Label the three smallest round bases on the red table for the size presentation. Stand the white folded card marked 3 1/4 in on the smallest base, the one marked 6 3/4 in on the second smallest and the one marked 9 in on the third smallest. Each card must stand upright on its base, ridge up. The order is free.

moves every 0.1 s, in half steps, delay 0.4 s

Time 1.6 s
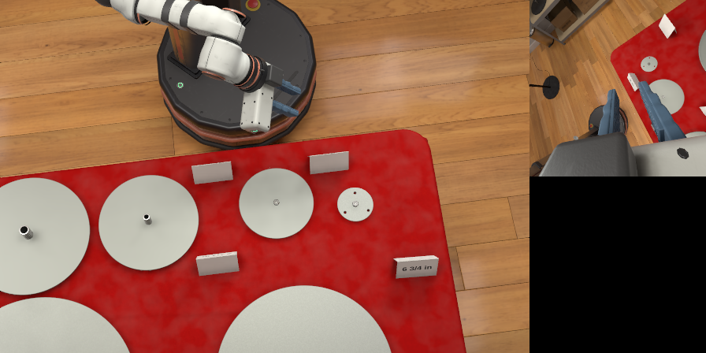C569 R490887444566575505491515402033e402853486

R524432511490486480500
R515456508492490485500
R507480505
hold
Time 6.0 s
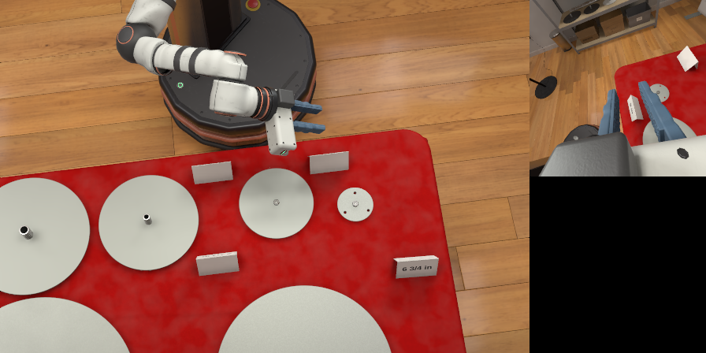C569 R501915446583554511513500401033e406905484

R501538501e500538500
R501534504e500536500
R501536504e500538500
R501540501e500540500
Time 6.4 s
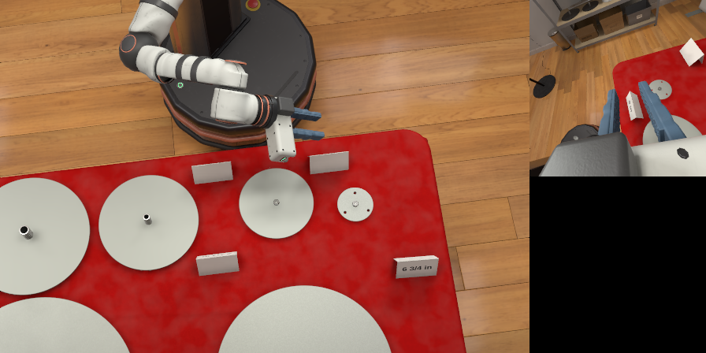C569 R501925446583554511513500401033e406914483

R501536501e500538500
R500536503e500536500
R500536503e500540500
R501540501e500542500
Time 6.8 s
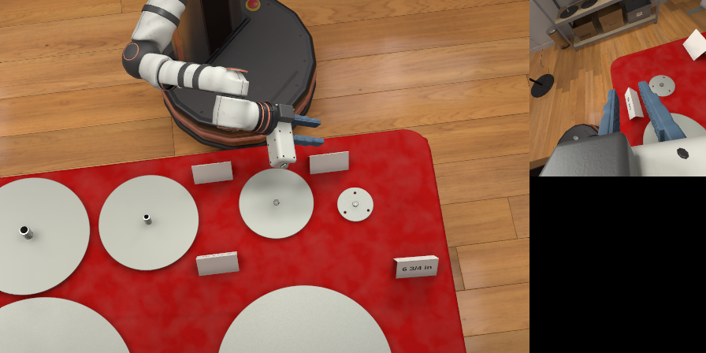C569 R501933446583554511513500401033e406923483

R501540501e500540500
R501540501e500538500
R500536503e500536500
R500530503e501538499
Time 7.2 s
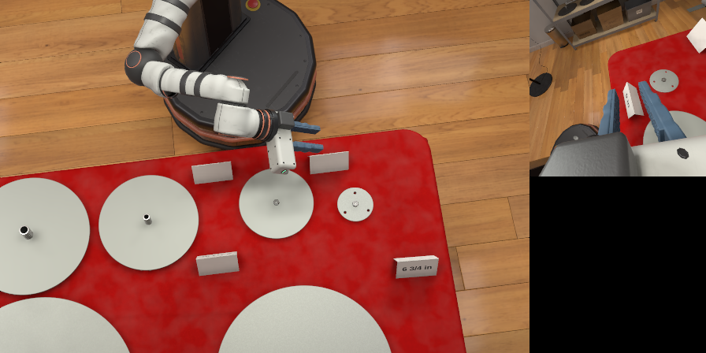C569 R501941446583554511513500401033e406932483

R501524501e503538497
R501518501e503528500
R500512503e500514500
R500506503
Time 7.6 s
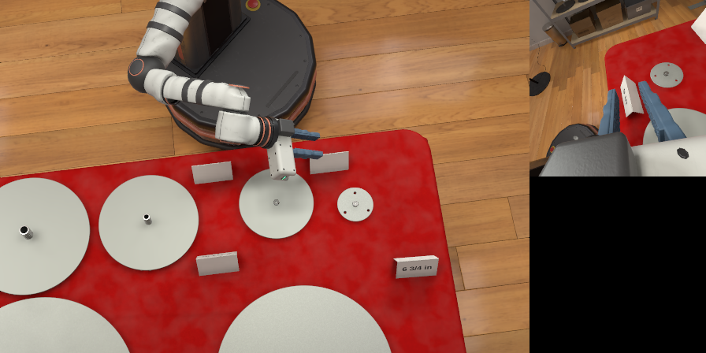C569 R502951446583554511513500401033e406940484

hold
hold
hold
R500518500
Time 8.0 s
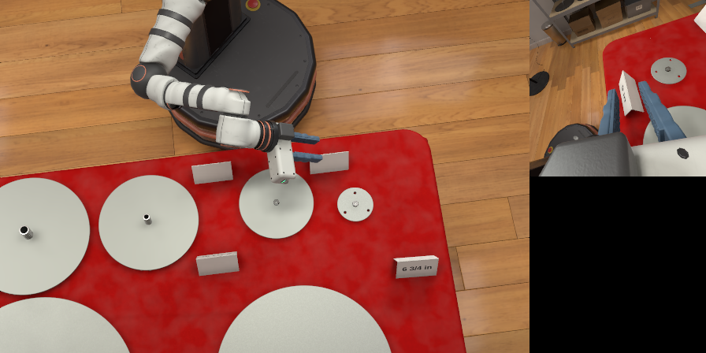C569 R501955446583554511513500401033e407946483

R499534499
R499540499
R500540500
R500532497
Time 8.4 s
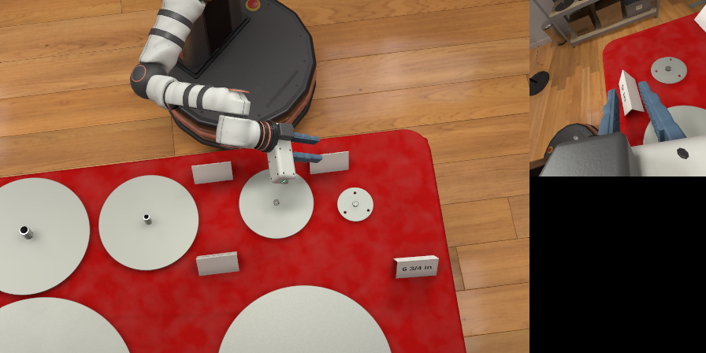C569 R501955446583554511513500401033e406946483

R500522494
R503512497
hold
hold
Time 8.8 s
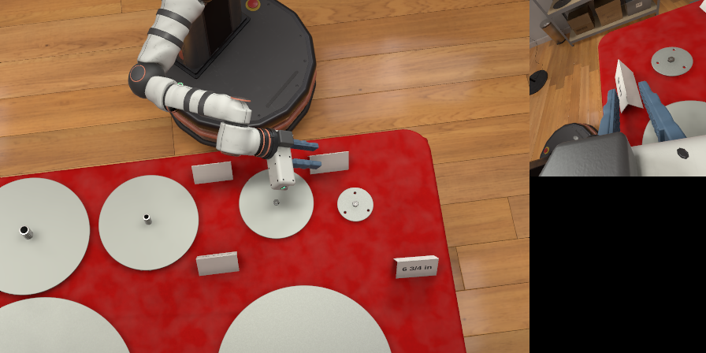C569 R501963446583554511513500401033e405948484

R499498501500500500478
hold
hold
hold
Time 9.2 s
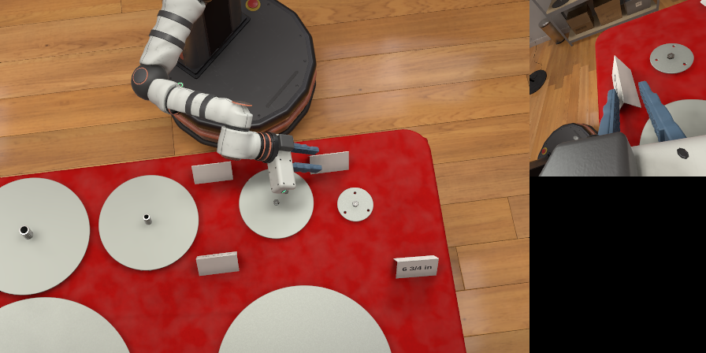C569 R502966445583554511513500401033e406950485

hold
hold
R501472501499500501497
R503446494497502500500
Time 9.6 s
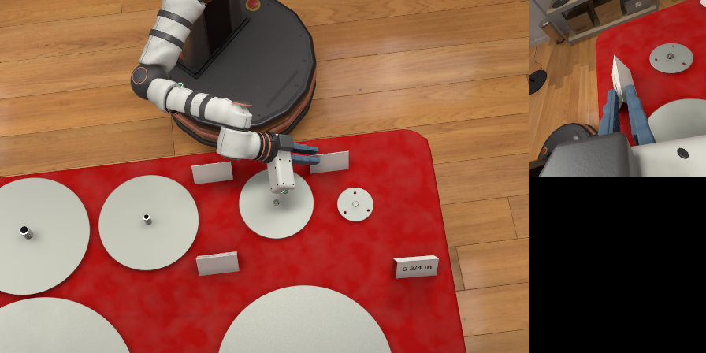C569 R501966445583554511513500401014e406950485

R507438466490510495500
R511446438485516492500
R514462420483522491500
R514478414481524491500
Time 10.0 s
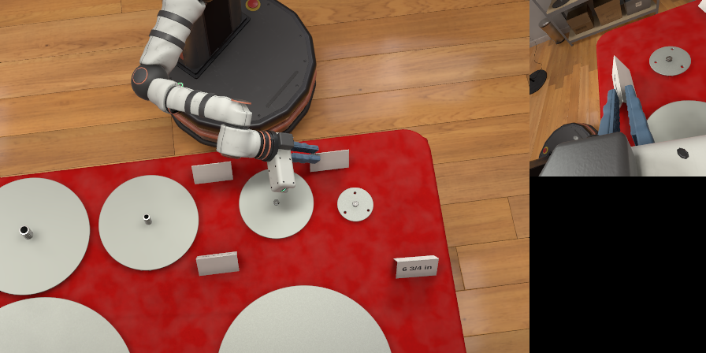C569 R501962444583555510513500401013e406949484

R514488414478526493500
R514494417479526495500
R514500420480526496500
R513504423480526499500
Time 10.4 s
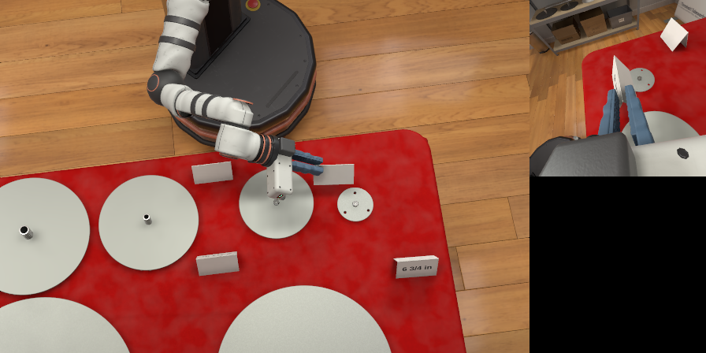C569 R503952430586550494499489401013e415953482

R517508430480524502500
R520510436479524503500
R524510440478522506500
R529510446478520509500
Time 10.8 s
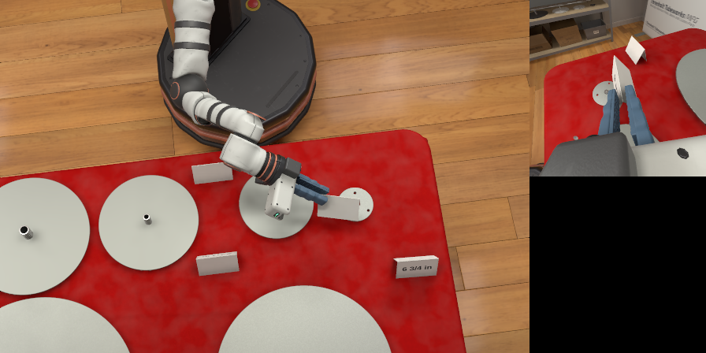C569 R506952412584545471481475405013e428958481

R536510454480518510500
R540508458478516512500
R543506467477514513500
R545504475478512515500
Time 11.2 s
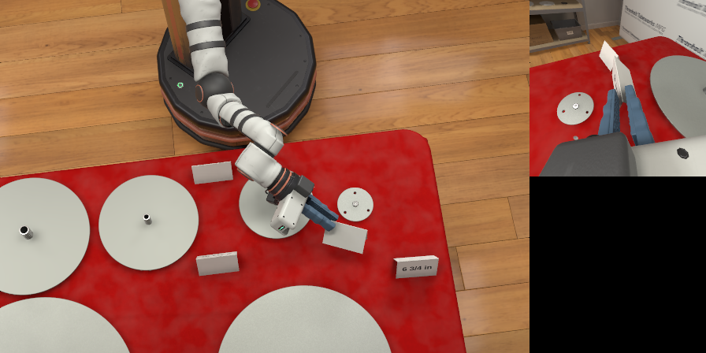C569 R511954398577542452468460414013e443959482

R543504482480508513500
R540508488481506512500
R529522496487504509500
R517530501491502505500
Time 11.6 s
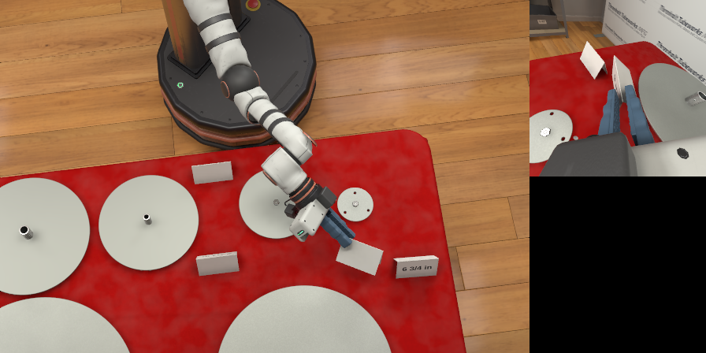C569 R520956389567540438464445425013e458953484

R506520500
R501506501
hold
hold
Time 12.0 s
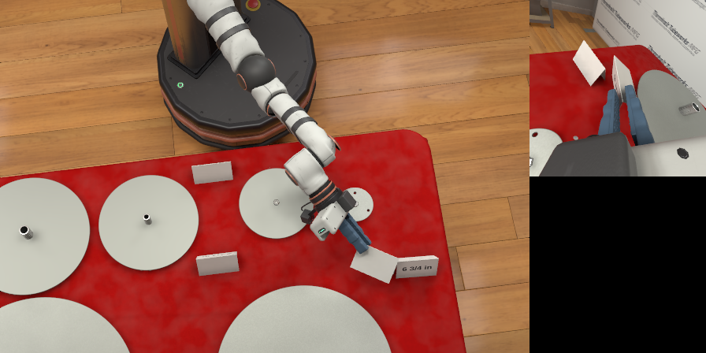C569 R527958387562539432467435432013e467946486

hold
hold
hold
R497496503
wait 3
R507498507
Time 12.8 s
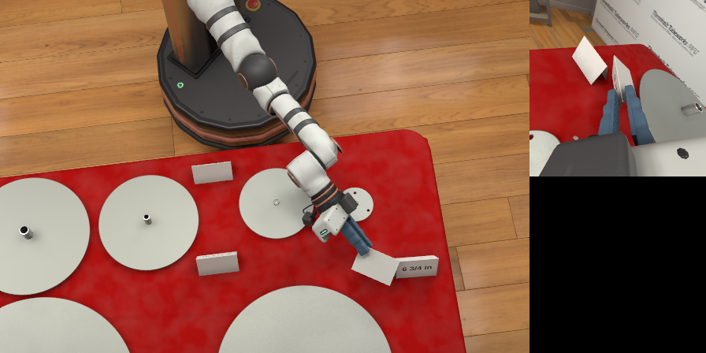C569 R528961386562538431467433433013e468946487

R515498511
R518498514
R516498515
R510498520499500501500
R504498526
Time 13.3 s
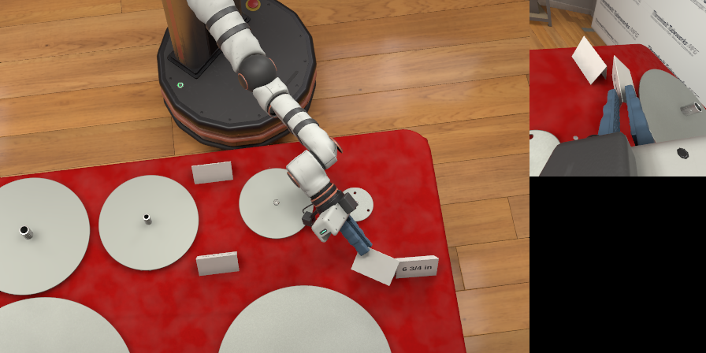C569 R528961386562538431467433433013e468946487

R502498528
R503498530
R503500530
R503500530
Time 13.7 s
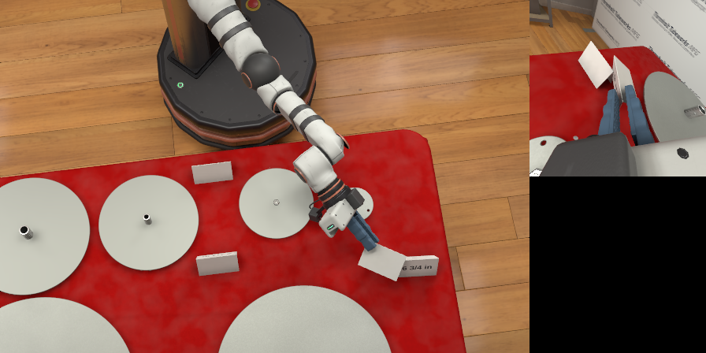C569 R532961389562538431467433434013e470948489

R503498530
R503498527
R502498517
hold
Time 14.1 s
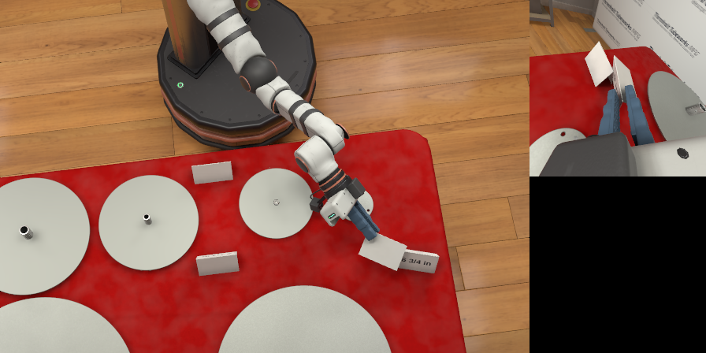C569 R532961395561538431467433434013e468957491

hold
R504498496
R512498489
R522498488500498500500
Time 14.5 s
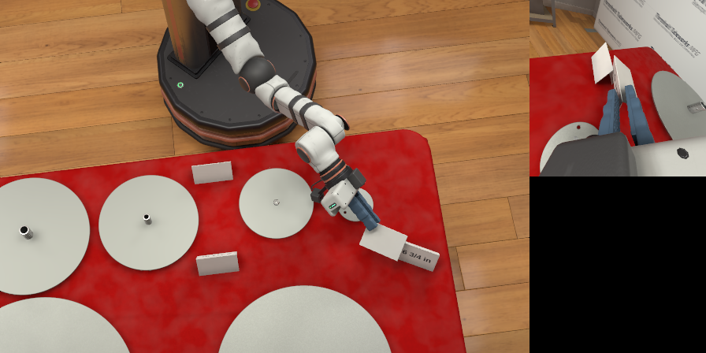C569 R533961400561538431467433434013e467962494

R529498487500496500500
R532498487
R529496490500498500500
R520496498
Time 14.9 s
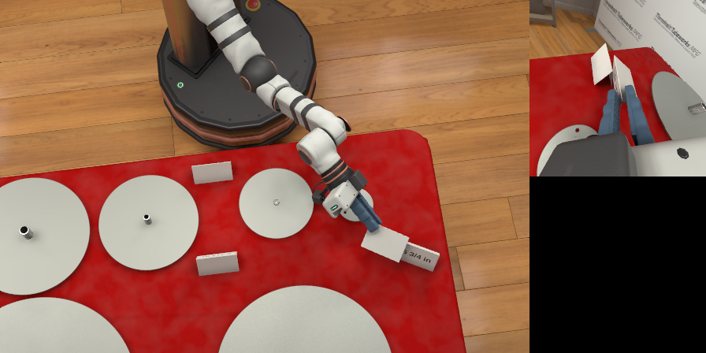C569 R534961399562538431467433434013e469960493

R512496508499498499500
R506498519499496499500
R500498527500494500500
R499498531500492500500
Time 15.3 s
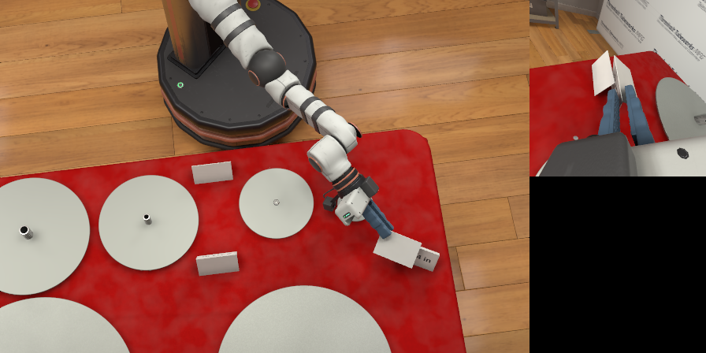C569 R541961395563538433469433432013e474948492

R498498534500492500500
R500498535
R501498537
R501498537
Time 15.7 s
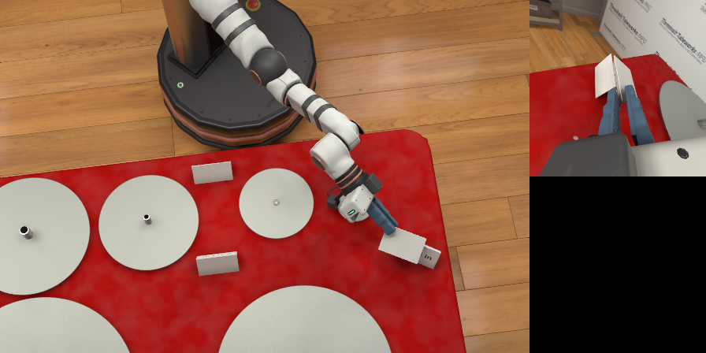C569 R543961398565538434470433432013e474952493

R504500537
R504500537
R503498536
R503498536
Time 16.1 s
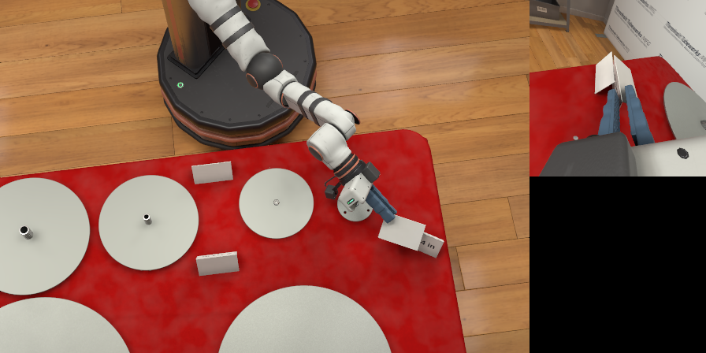C569 R542961406567538437473433431013e471960496

R503498536
R502498523
hold
hold
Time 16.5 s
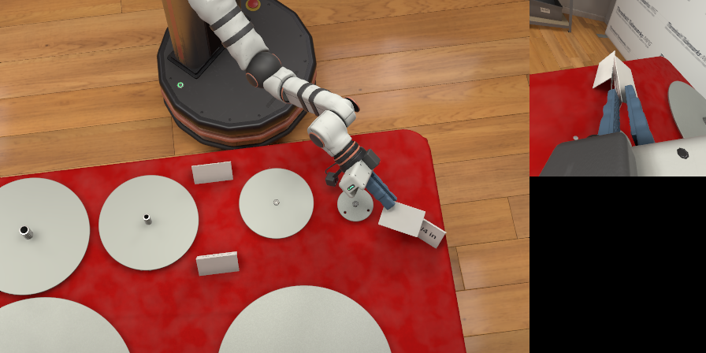C569 R543961413567538436472433431013e471966500

hold
hold
R500466503
R499432501
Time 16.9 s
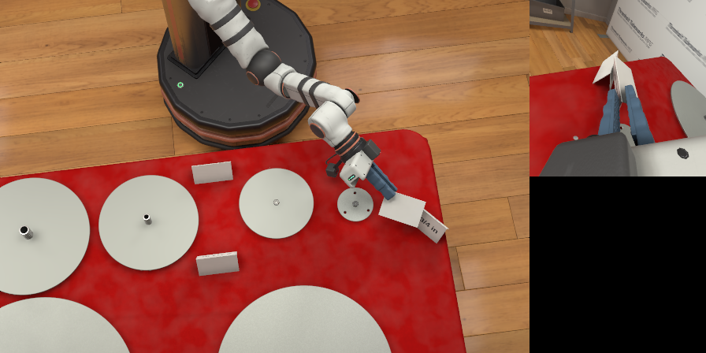C569 R543961418567538437473433431013e471969503

R489414499499506499500
R475412496500512494500
R458440492500522492500
R445470488501532489500
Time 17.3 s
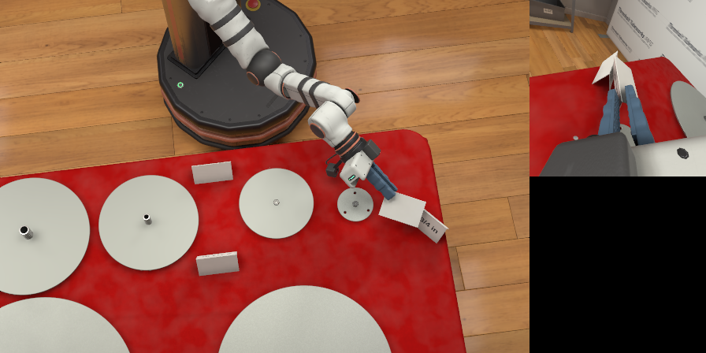C569 R543958418568538437473433431013e472968502

R440490484501534486500
R437498484501534486500
R436500486501536486500
R434500487501536486500
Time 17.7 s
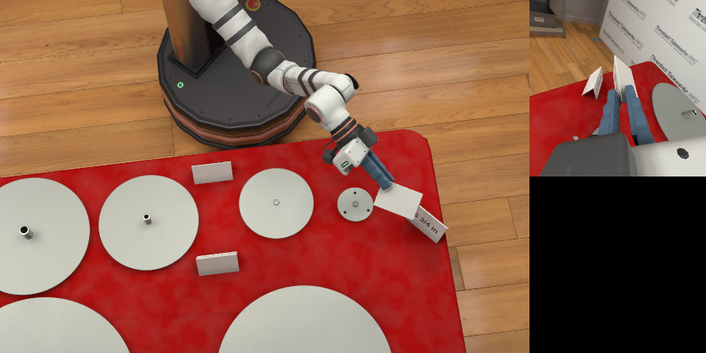C569 R538942417563536431464435434013e474963500

R434500487499536487500
R434500487501536489500
R435502489502536487500
R435500489501536486500
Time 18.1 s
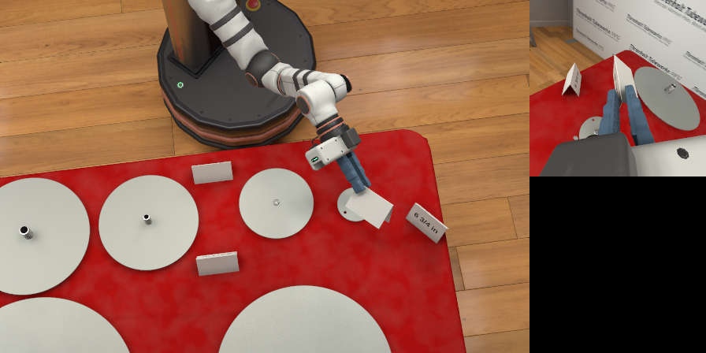C569 R524940413546530417441441446013e470968501

R434500487501536486500
R434502490502534487500
R434502490502534487500
R434500490501536486500
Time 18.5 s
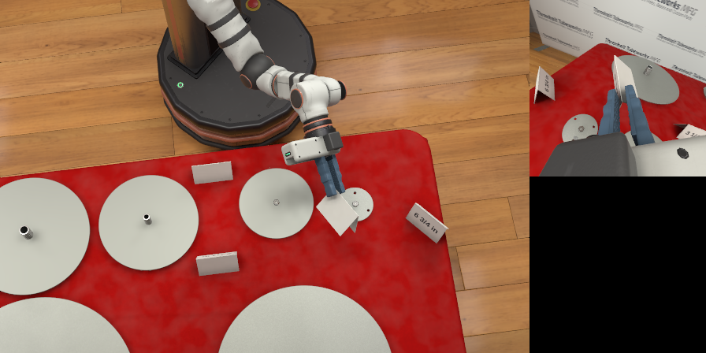C569 R510940410526527407423448464013e467971501

R432502491501536486500
R432502491501536489500
R434502493501536489500
R435502494501536486500
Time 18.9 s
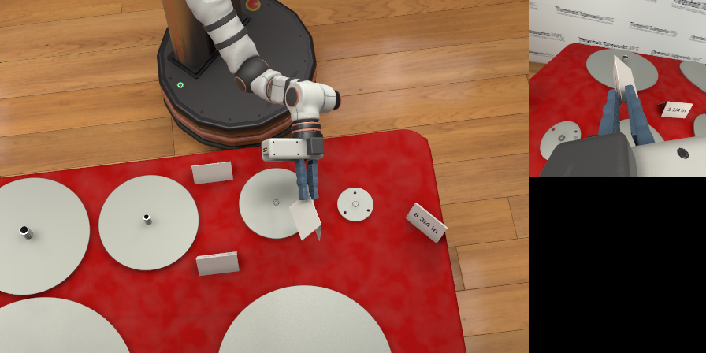C569 R495941407504526404411458485013e464972499

R435500494501536486500
R435500494502534487500
R435500494502534487500
R435502494501536486500
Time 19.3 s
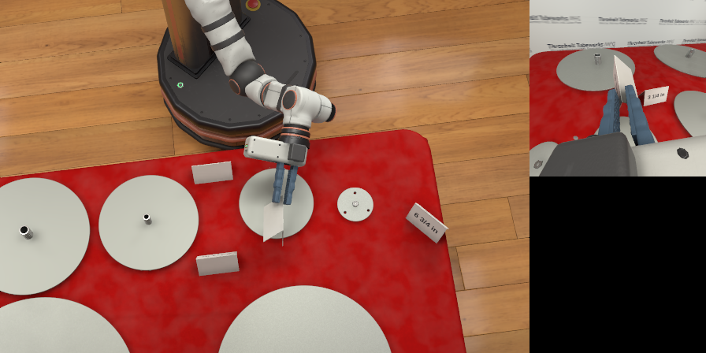C569 R483941405484527405406466507013e461970496

R436502496501536486500
R436500496502534487500
R438500497502534487500
R438500497501534486500
